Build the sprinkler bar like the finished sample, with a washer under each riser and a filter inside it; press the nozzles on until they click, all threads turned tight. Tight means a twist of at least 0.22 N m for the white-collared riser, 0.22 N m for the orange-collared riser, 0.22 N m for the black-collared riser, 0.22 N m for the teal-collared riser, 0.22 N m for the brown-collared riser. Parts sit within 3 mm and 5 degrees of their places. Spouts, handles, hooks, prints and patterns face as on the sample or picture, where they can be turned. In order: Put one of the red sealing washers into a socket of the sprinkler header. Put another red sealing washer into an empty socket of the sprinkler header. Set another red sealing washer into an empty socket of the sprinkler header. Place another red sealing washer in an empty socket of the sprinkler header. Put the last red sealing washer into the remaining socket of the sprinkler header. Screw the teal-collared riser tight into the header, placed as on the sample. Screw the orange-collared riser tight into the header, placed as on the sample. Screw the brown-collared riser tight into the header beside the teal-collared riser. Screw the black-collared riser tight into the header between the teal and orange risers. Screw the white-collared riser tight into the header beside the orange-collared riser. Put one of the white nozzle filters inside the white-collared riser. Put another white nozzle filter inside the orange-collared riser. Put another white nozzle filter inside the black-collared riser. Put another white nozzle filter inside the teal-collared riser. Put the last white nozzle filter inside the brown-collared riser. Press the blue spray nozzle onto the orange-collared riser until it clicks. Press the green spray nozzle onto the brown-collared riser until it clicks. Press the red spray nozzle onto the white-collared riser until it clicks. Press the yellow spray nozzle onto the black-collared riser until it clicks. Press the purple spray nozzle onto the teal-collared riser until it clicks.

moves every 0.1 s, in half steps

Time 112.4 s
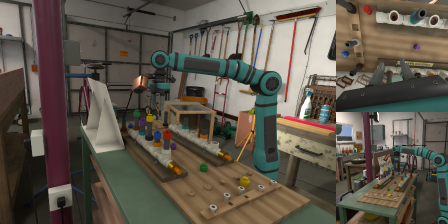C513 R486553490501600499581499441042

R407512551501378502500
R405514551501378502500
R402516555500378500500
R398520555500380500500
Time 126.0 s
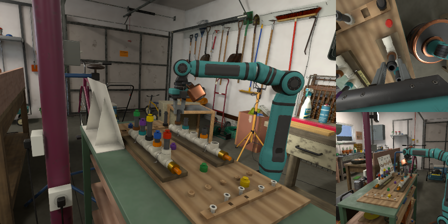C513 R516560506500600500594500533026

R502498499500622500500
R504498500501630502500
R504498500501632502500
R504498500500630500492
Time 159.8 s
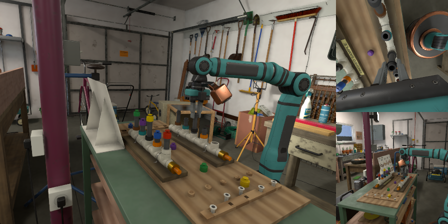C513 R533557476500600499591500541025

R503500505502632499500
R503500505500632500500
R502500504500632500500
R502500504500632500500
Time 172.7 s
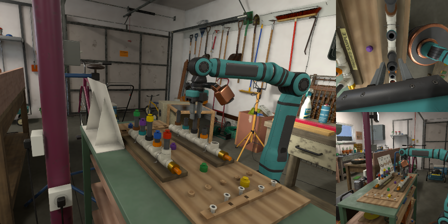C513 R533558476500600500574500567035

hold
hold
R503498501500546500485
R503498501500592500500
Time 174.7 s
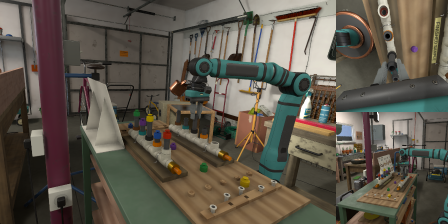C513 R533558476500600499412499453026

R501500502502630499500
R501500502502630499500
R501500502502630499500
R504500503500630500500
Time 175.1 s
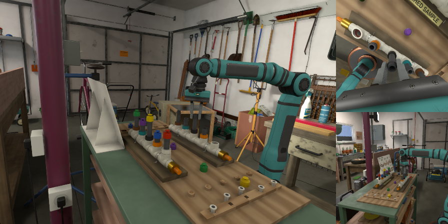C513 R533558476499600500405499532026

R504500503500630500500
R504500503499622498500
R503500501499586498500
hold
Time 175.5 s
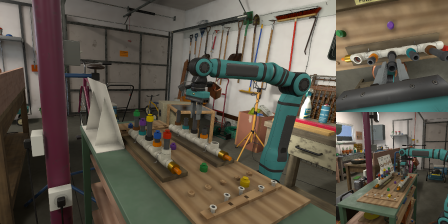C513 R533558476500600500445500584026

hold
hold
hold
R503498501500454500510
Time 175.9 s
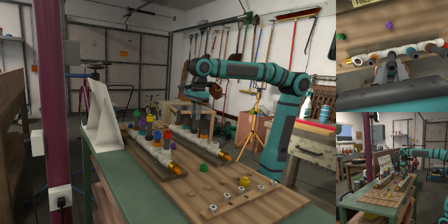C513 R533558476500600500446500584026

R503498501500410500500
R503498501499378498500
R503498501499372498500
R503498501500370500500
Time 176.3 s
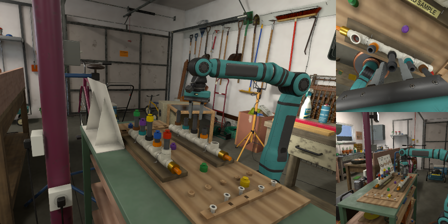C513 R533558476501600500404501527036

R503498501501370502500
R503498501501370502500
R503498501500370500500
R503498501500370500500
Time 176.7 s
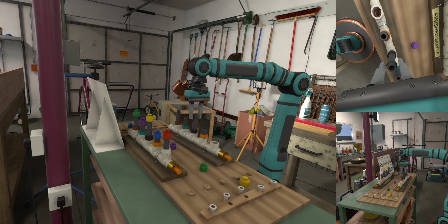C513 R533558476501600500414501449036

R503498501498370501500
R503496501498370501500
R503496501498370501500
R502498499500370500500
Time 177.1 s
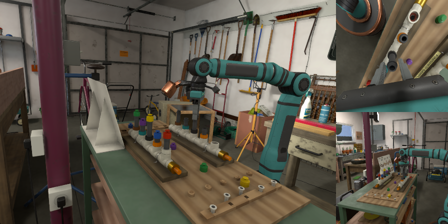C513 R533558476500600500479500402036

R502498499500370500500
R501498502498370501500
R501498502498370501500
R503498501498370501500
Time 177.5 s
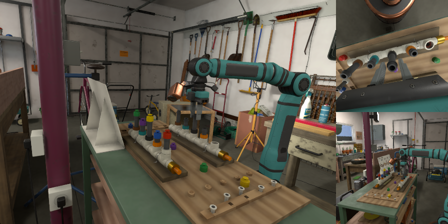C513 R533558476500600500557500418036

R503498501500370500500
R503498501500370500500
R503498501500370500500
R503498501500370500500
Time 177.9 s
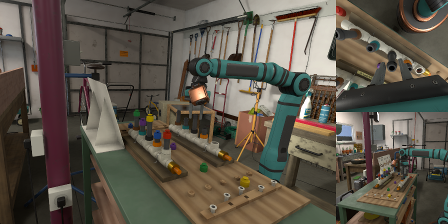C513 R533558476499600500599501485036

R501498502499370498500
R500498500499370498500
R500498500499378498500
R502498499500416500500
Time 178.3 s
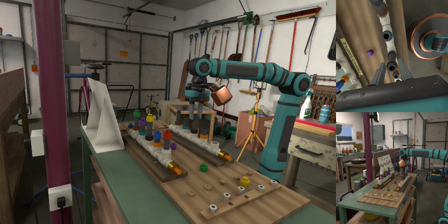C513 R533558476500600500585500552036

R503498501500458500500
hold
hold
hold
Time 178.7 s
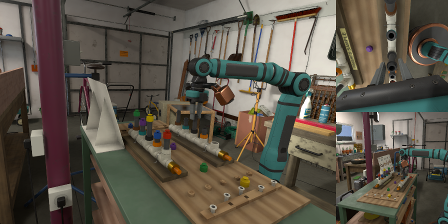C513 R533558476500600500574500567036

R503498501500546500464
R503500501500592500500
R503500501500622500500
R503502501500630500500
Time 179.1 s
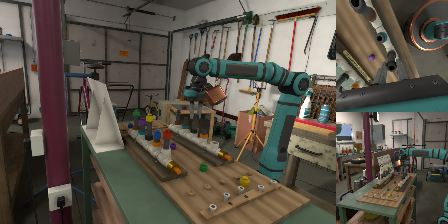C513 R533558476500600500598500519026

R503504501500630500500
R503504501500632500500
R503506501500630500500
R503506501500630500500
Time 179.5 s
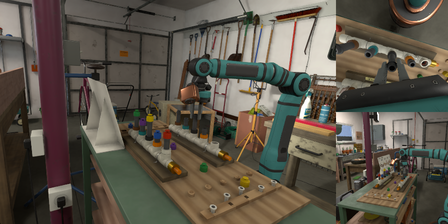C513 R533558476500600500581500442026

R502506499500630500500
R502506499500632500500
R503506501500632500500
R503506501500630500500
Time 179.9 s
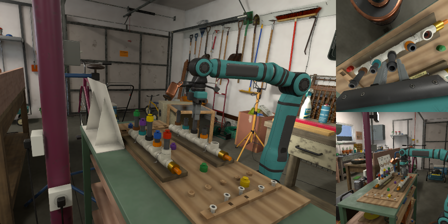C513 R533558476500600500512500401026

R501506502500630500500
R501506502500630500500
R501506502500630500500
R501506502500630500500
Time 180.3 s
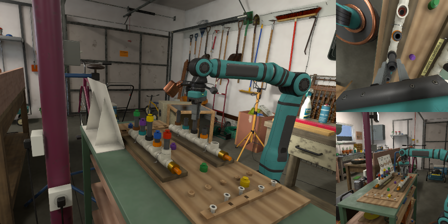C513 R533558476500600500437500423026

R501506502500630500500
R503506501500626500500
R503506501500604500500
R503506501500574500500
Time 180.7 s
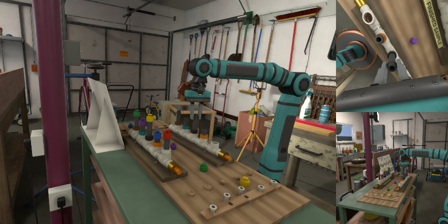C513 R533558476500600500401500484026

R503506501500540500500
hold
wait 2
R503498501500500500500
hold
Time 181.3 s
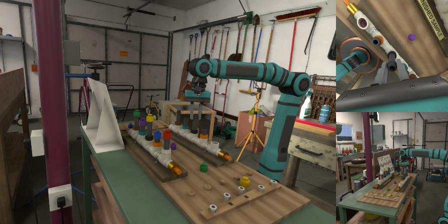C513 R533558476500600500400500495025

hold
hold
R503498501500500500517
hold
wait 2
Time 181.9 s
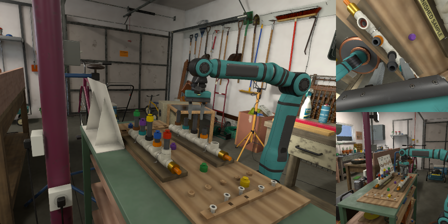C513 R533558476500600500400500495042

R502496499
R502478499
R501454502
R488440512500490500500
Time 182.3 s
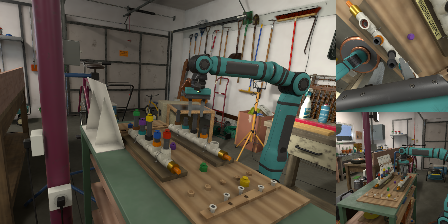C513 R533554476500600500400500495042

R473438526500474500500
R447456547500454500500
R427476565500436500500
R413496579500424500500
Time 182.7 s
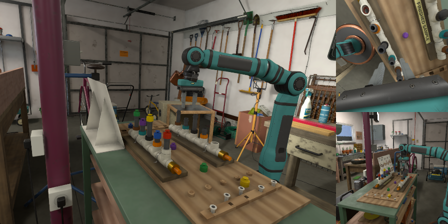C513 R523547484500600500406500465042

R409508583500414500500
R409516585501408502500
R409520585501402502500
R410526582501400502500
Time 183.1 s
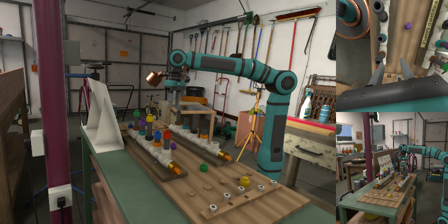C513 R506550499500600500441500419042

R410528580501398502500
R410532580501400502500
R412532581500400500500
R414536580500406500500
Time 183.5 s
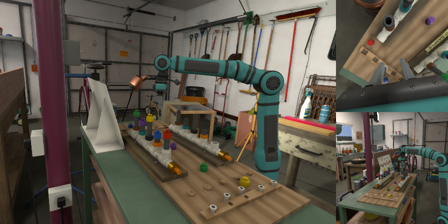C513 R489556514501600500500500400042

R415540578501410502500
R420542573501422502500
R429542565501434502500
R445538548500450500500
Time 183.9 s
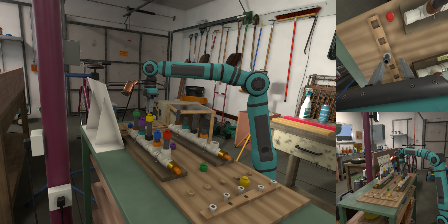C513 R475564526500600500545500411042

R464534532500466500500
R484522517500482500500
R494512507
R501504502
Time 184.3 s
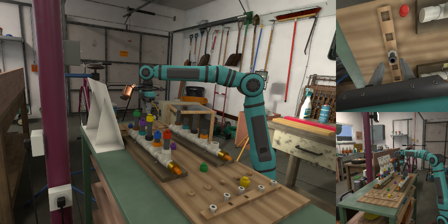C513 R471568529501600500555500417042

hold
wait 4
R504496498
R505496497
hold
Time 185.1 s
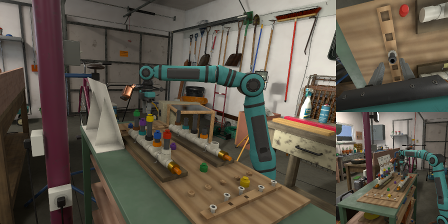C513 R471569529500600500555500416042

hold
hold
R501516497
R500534496
R500544496
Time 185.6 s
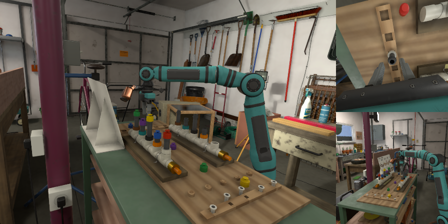C513 R471571529500600500555500416042

R501540497
R504530498
R502520499
R502508499
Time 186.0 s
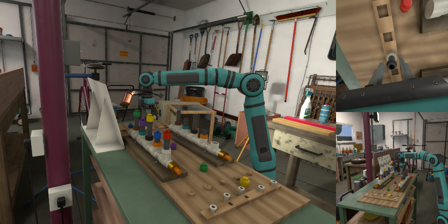C513 R471578529500600500555500416042

hold
hold
hold
R504498500501500502460
R504498500501500502460
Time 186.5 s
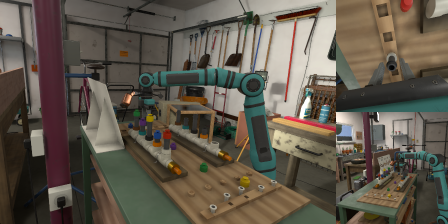C513 R471579529500600500555500416041

R504498498500500500460
R502496499
R500482500
R503456501
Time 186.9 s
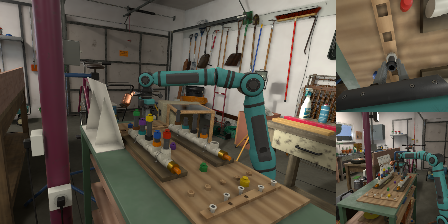C513 R471578529500600500555500416026

R508426494500490500500
R517398485500474500500
R530388470500456500500
R547392454500444500500
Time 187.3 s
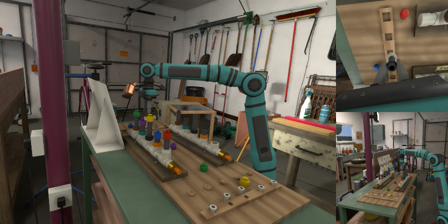C513 R473563526500600500566500425026

R560404439500436500500
R571416429500432500500
R576426422500426500500
R580436420499422498500
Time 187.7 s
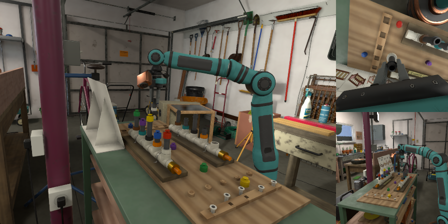C513 R484547515500600501591501459026

R582444417499420498500
R585450413499418498500
R588456410499414498500
R590464409499412498500
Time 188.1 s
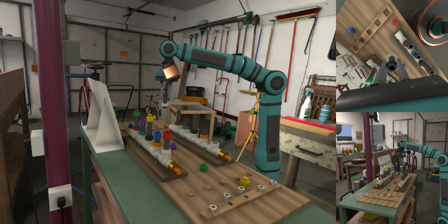C513 R499538499500600501600500509026

R590470409499412498500
R590474409500412500500
R591480406500412500500
R591486406499412498500
